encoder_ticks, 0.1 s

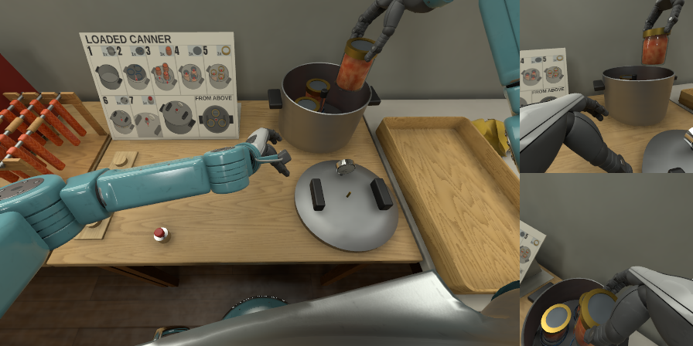R joints 71 51 -27 84 65 -84 30, 610 -360 1085, 5 34 -94, 99 -12 1, 68, tips 16 5 124, 24 88 125, 7 89 125. L joints 71 12 -88 104 15 -62 113, 477 -139 901, 6 -62 -78, -100 2 -9, 88, tips 16 5 125, 23 -98 126, 7 -99 126. Torso joints 278. Base. Camera 150 -16 1322, 55 -12 -82, -21 -98 0
2858,2623,1738,3009,2792,1088,2384,68,16,5,124,24,88,125,7,89,125,2851,2182,1047,3227,2214,1343,3331,88,16,5,125,23,-98,126,7,-99,126,278,0,0,2048

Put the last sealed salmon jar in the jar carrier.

2870,2620,1737,2979,2791,1091,2360,53,17,32,121,23,74,125,7,77,124,2850,2183,1046,3229,2212,1342,3331,88,16,4,125,24,-99,125,7,-98,126,278,0,0,2048
